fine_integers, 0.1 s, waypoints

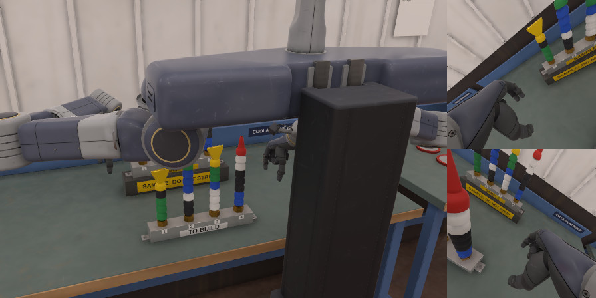R 453 -188 992, -2 15 -99, 100 6 -1, 46, tips 15 5 124, 15 87 125, 6 43 75, -10 40 66, -22 39 60. L 541 309 1051, 0 0 -100, -99 -15 0, 60, tips 15 -9 124, 24 -85 126, 6 -85 126, -10 -41 65, -21 -39 59. Base. Camera -546 363 1555, 86 -33 -40, -35 -94 2
45348,-18768,99180,-20706,-22013,-1471,4565,1511,467,12423,1546,8725,12541,580,4339,7489,-1019,4009,6607,-2168,3869,5959,54140,30905,105104,-23797,20485,-43,6040,1495,-940,12407,2411,-8500,12582,645,-8459,12553,-954,-4069,6545,-2130,-3941,5926,0,0,0

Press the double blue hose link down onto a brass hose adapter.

44466,-17299,98571,-19424,-21728,-2661,3589,1516,1365,12448,1547,7694,12532,577,4344,7486,-1025,4004,6600,-2138,3863,5959,54149,30963,105090,-23695,20619,-52,6085,1456,-900,12427,2420,-8514,12547,639,-8425,12531,-955,-4072,6560,-2111,-3941,5896,4,-37,0
